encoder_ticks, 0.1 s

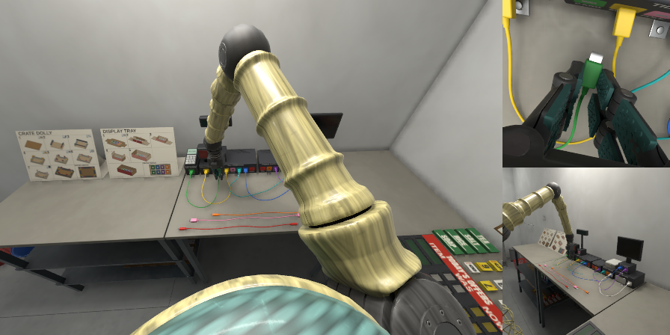R joints 121 2 5 88 -14 -32 45, 831 -195 78, 3 -3 -100, -53 -85 1, 17. Torso joints 727. Base. Head -27 42. Camera 125 -38 763, 66 -34 -67, -46 -89 0
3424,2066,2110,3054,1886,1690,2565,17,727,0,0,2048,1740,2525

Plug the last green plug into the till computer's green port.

3393,2081,2129,3014,1851,1686,2506,0,727,0,0,2048,1740,2525
